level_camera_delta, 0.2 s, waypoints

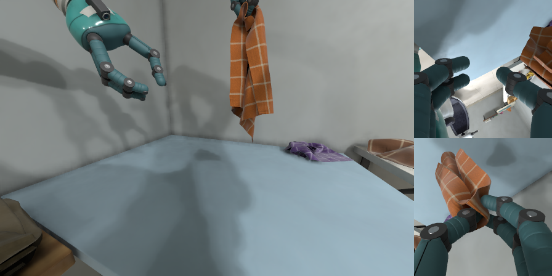R 87 -199 375, -2 95 30, -61 -25 76, 0, tips 0 -5 146, 12 5 147, -12 2 147. L -108 -31 276, 64 77 1, 53 -45 72, 31, tips 0 24 145, 12 -23 147, -12 -23 146. Base. Head -5 15. Camera 189, 0 26 97, 100 0 0

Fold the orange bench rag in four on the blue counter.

R500500500500507502500t500530480i500476487m500477486 L508503505490490488500t500500500i500500500m500500500 B500500500
